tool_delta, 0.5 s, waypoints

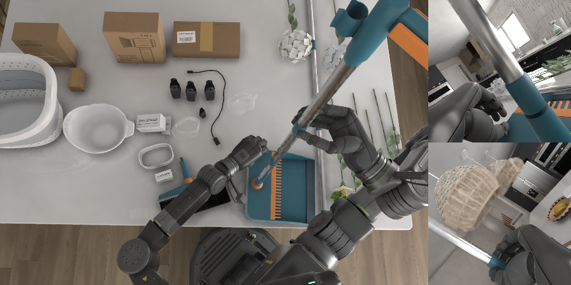R 161 575 201, -98 -18 6, 6 -4 100, 15, tips 15 30 124, 21 60 125, 4 59 125, -13 59 122, -27 57 109. L 171 1143 301, 49 81 32, -60 58 -55, 7, tips 15 -36 124, 21 -58 126, 3 -59 125, -13 -59 122, -27 -61 109. Camera 2171, 1 96 28, 100 -1 0

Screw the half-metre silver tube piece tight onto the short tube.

R500498499457497493486t500524491i499487496m500493497r501493497l500500500 L499503504499500500511t497510502i501500500m500499500r500500500l500500500
